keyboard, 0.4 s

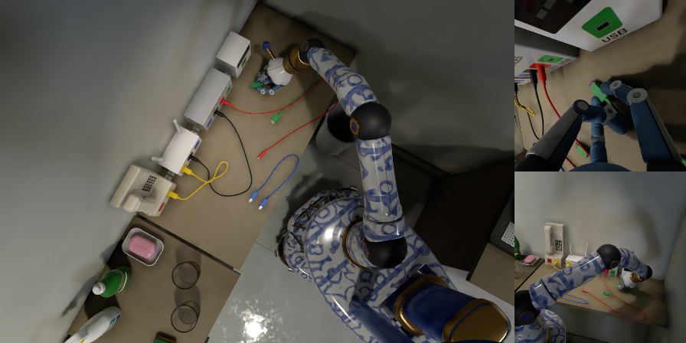R -5 1345 445, -64 76 -14, 74 65 16, 21, tips 0 29 102, 13 1 146, -13 1 146. Base. Camera 1360, -1 99 11, 100 1 0

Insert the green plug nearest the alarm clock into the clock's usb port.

> d1 r14 e1 x15 index 0 -1 0
